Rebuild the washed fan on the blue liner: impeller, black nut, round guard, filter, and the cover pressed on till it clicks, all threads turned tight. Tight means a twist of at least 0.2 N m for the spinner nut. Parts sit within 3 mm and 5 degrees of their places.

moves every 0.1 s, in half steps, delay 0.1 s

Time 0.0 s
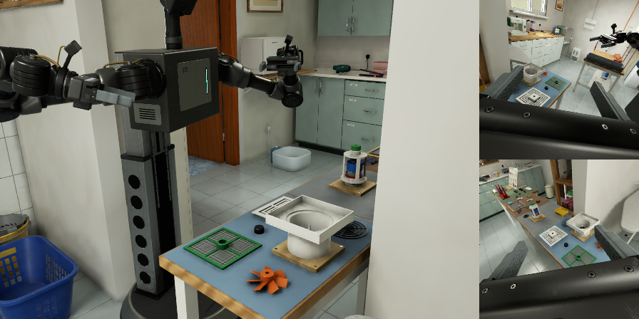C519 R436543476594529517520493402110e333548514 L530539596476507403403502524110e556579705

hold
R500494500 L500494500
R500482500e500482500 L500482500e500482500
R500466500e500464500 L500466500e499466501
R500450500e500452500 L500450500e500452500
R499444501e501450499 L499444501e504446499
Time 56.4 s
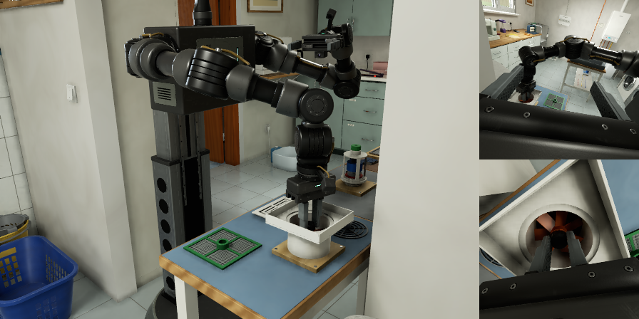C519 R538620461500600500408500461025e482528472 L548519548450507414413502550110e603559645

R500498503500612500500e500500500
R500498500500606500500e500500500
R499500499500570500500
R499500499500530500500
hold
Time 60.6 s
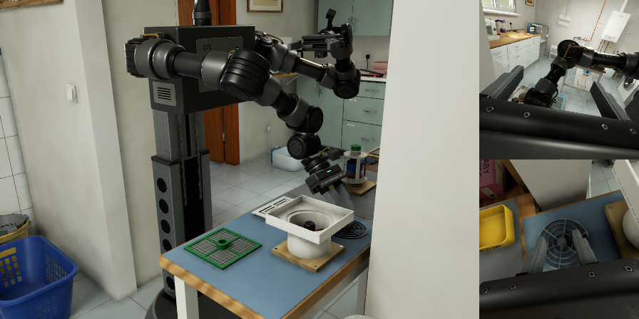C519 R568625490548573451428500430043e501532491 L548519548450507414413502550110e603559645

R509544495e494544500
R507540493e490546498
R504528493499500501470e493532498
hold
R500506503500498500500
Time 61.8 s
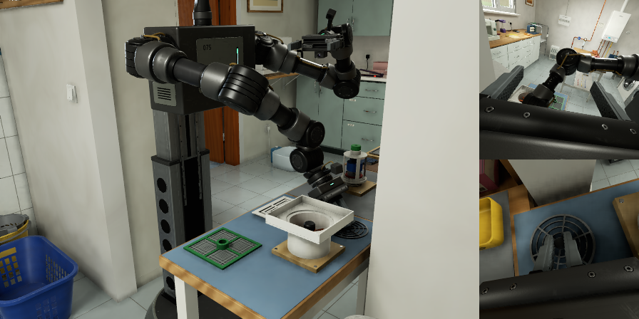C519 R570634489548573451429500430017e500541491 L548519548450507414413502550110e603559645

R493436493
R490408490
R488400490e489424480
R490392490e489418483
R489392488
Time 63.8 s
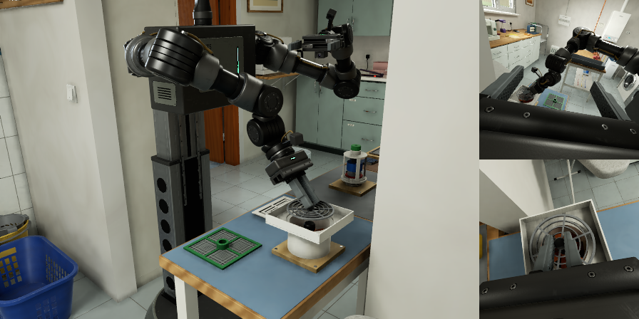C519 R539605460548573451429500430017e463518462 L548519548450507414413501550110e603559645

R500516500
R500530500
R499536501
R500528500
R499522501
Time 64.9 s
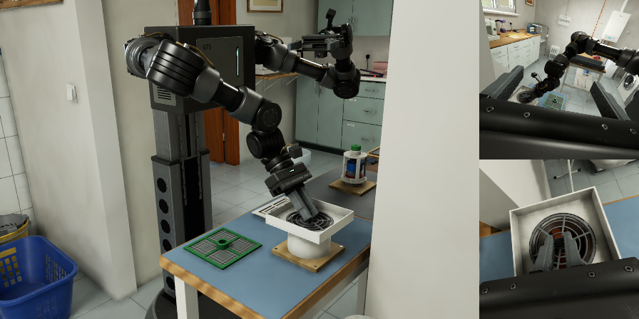C519 R539613461548573451429500430017e464524462 L548519548450507414413502550110e603559645

R500500500500500500514
Re504494502
hold
hold
hold
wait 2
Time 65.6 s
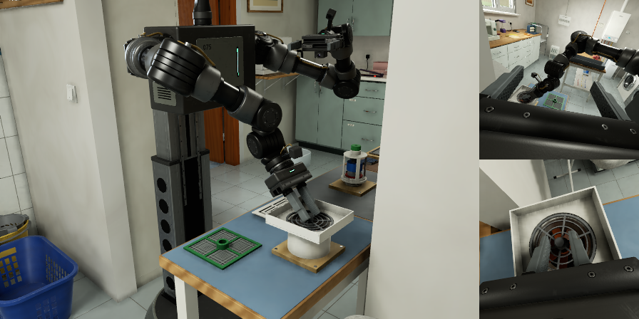C519 R539613461548573451429500430031e464524462 L548519548450507414413502550110e603559645

hold
R496468501
R486440502500502500525
R452440507501502501500
R413468513503502503500e448466483
R389490514503502503500
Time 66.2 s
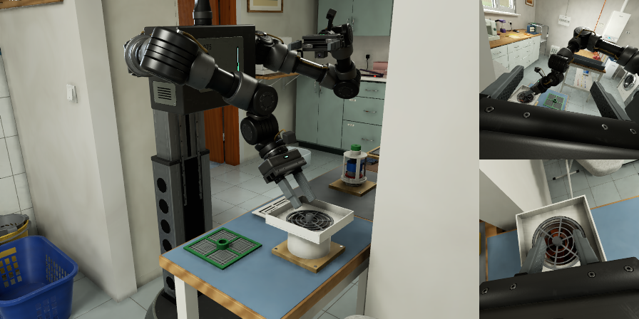C519 R533603462547573451428500430052e461518461 L548519548450507414414501550110e603559645

R385504513504504504500
R386512514504504504500
R386518517504504504500
R389530517504504504500e416538484
R395542514504504504500e406558488
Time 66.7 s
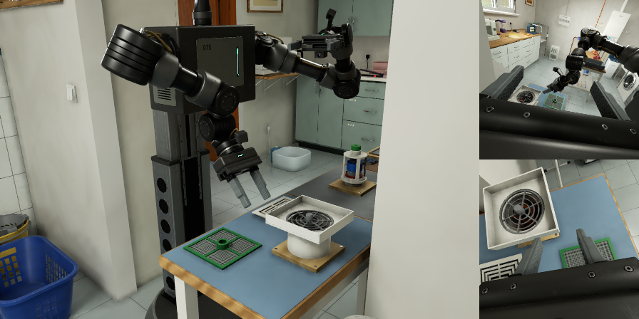C519 R504605465544576452426500432056e443516456 L548519548450507414414502550110e603559645

R415566512e404576495
R435584510503502503500e401586500
R456582506e409582509
R472564502e425560514
R484536501500500500500e453534509
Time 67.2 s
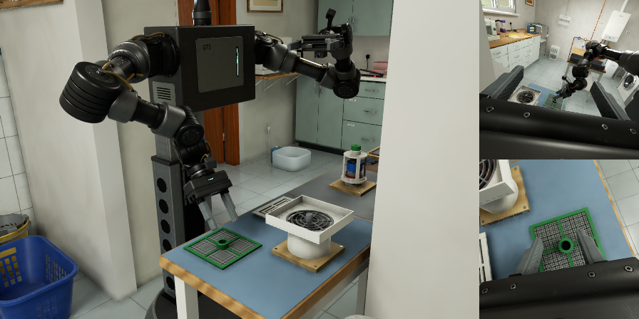C519 R486622468541578453425500434056e420535455 L548519548450507414413502550110e603559645

Re477514505
hold
hold
hold
hold
R503520500
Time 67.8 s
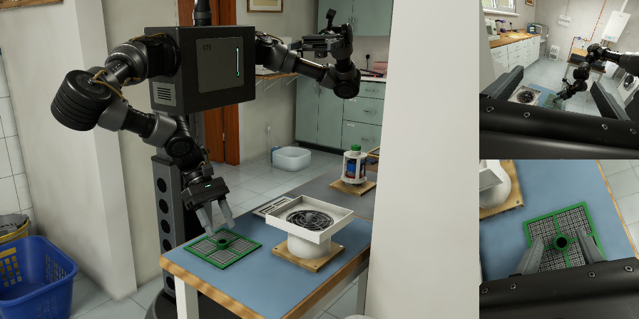C519 R485625468541578453425500434056e414539456 L548519548450507414413502550110e603559645

R504538499
R503542497
R503530494500500500471
R503516497
R503506500
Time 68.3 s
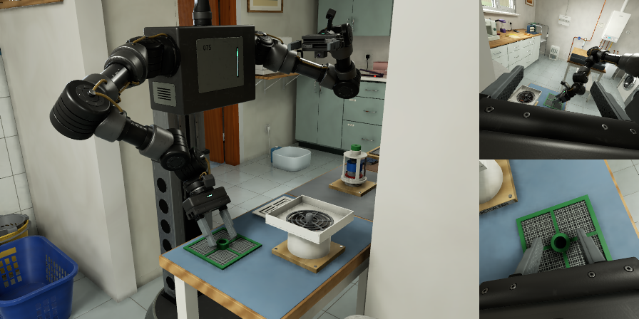C519 R486633467541578453425500434052e412545458 L548519548450507414413502550110e603559645

hold
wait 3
R500500500
hold
hold
R500472500
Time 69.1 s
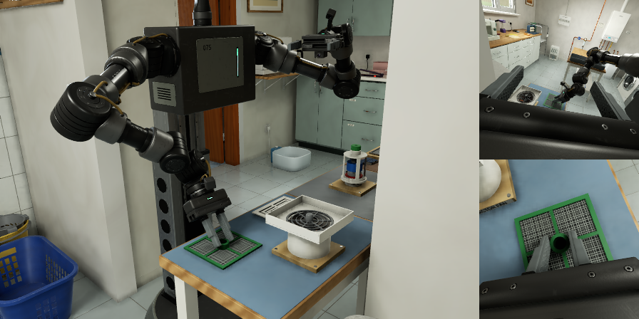C519 R486633467541578453425500434031e412545458 L548519548450507414413502550110e603559645

R501440501
R501414501e543430481
R499402501e561408480
R499394499500500503500
R503398494
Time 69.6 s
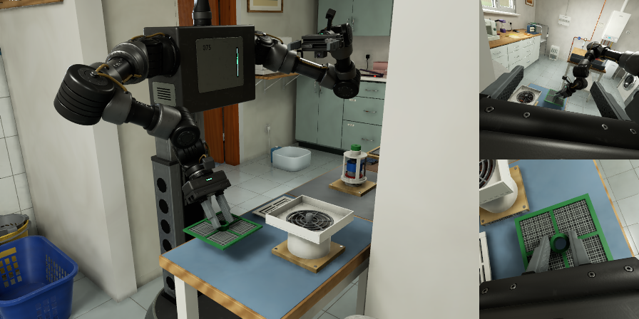C519 R486618468542578454425501433031e418533455 L548519548450507414413502550110e603559645

R527416491498502504500
R557440487498502504500
R587468487498502504500
R601488487498502504500e596474514
R604498487e590482516
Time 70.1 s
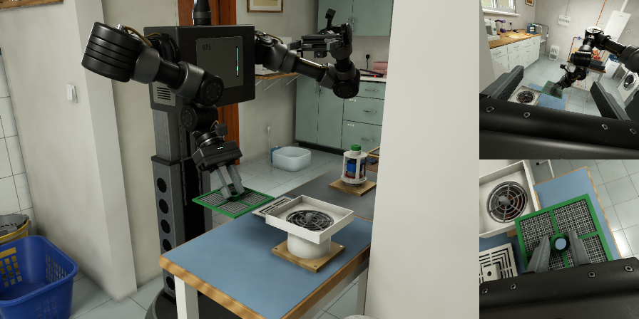C519 R496600466539579453425498434031e436514455 L548519548450507414413502550110e603559645

R604498487500500503500e580492518
R602496486500500503500e573500519
R602498488500500503500e573506522
R601500487500500503500e570504524
R596504488e569508526
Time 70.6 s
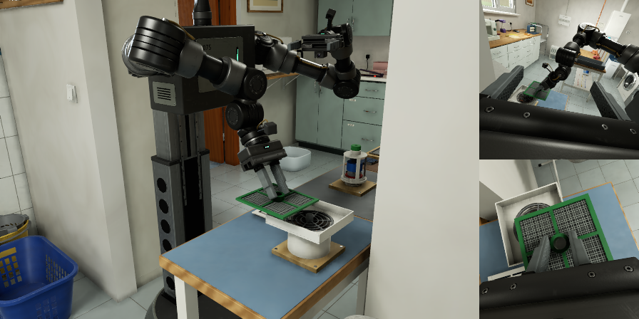C519 R523599462536580453424496435031e458512460 L548519548450507414413502550110e603559645

R572514492499500501500
R543522495
R516518496
hold
hold
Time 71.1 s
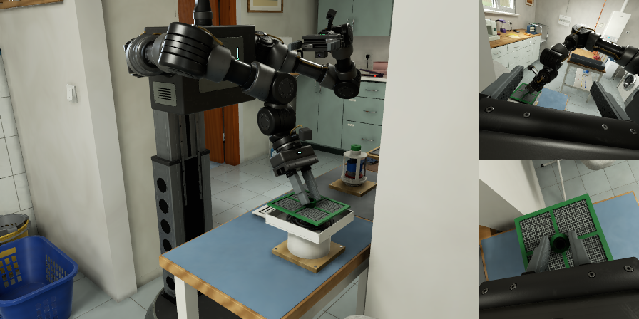C519 R539603460535581452424494435031e469516465 L548519548450507414413501550110e603559645

R499500501
hold
hold
R500510500
R500518500
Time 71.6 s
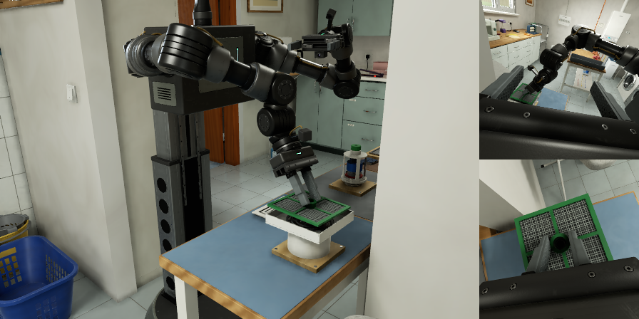C519 R539603460535581452425494435031e469516465 L548519548450507414413502550110e603559645

R503516500
R507506502
R506506500500500497500
R501508501
R499512501500500494500
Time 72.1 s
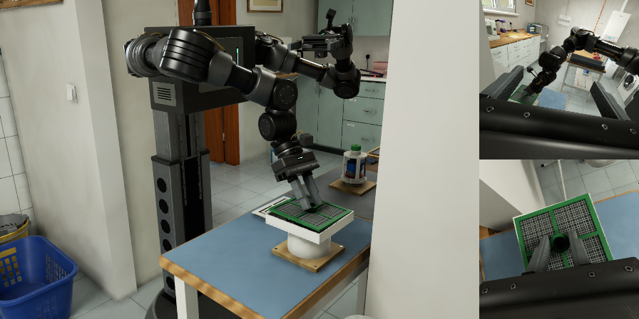C519 R540606460535580452424494435031e470518465 L548519548450507414413502550110e603559645

R499512501502500493500
R497514500500500492500
R499514499500500492500
R497516500
R499516501
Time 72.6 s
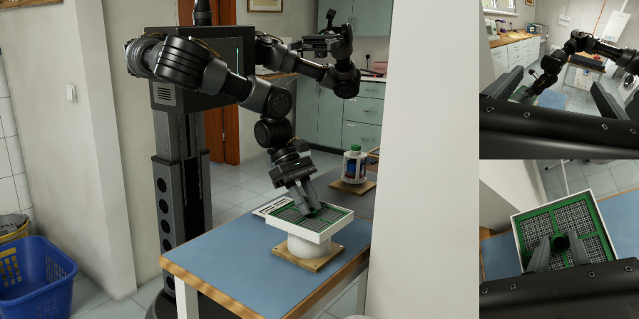C519 R539610460540578453424499435031e467522463 L548519548450507414413502550110e603559645

hold
hold
R500502500
hold
hold
R500502500500500500514
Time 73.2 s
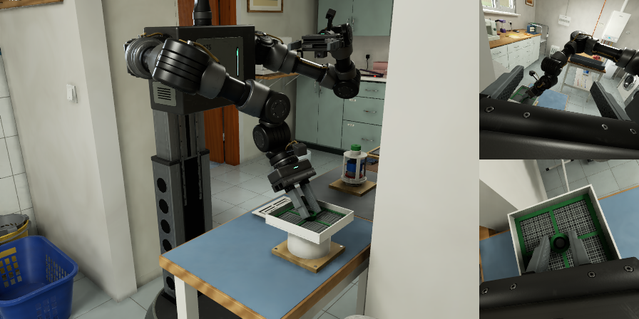C519 R539611461541578453424500435031e467524463 L548519548450507414413502550110e603559645

R500500500
hold
hold
hold
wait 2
R498476513
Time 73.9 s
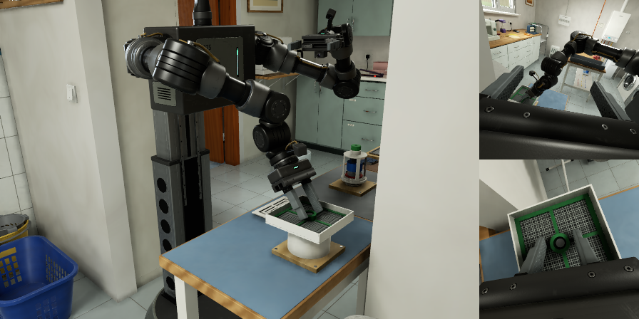C519 R539611461541578453424500435045e467524463 L548519548450507414413502550110e603559645

R496456528500498500529
R493458562500496500500e528464515
R489478590500496500500
R487490606499494501500
R490496609500494500500e588470557
